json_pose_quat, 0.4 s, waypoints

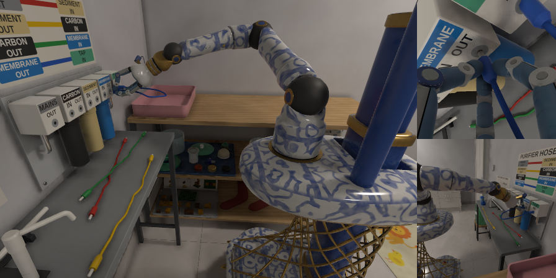R 682 -180 1009, 84 13 -52, -50 -17 -85, 8, tips 0 -13 145, 13 8 146, -8 2 146. Base. Camera 297 602 1226, 5 -89 -46, -100 -6 1
{"arm": {"position": [0.682, -0.180, 1.009], "rotation": [0.356, -0.688, 0.537, -0.335], "gripper": 0.008, "thumb": [0.000, -0.013, 0.145], "index": [0.013, 0.008, 0.146], "middle": [-0.008, 0.002, 0.146]}, "base": [0.000, 0.000, 0.000]}

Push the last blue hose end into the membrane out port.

{"arm": {"position": [0.688, -0.181, 1.008], "gripper": 0.000, "thumb": [0.000, 0.000, 0.139], "index": [-0.006, -0.005, 0.134], "middle": [0.012, -0.006, 0.132]}}
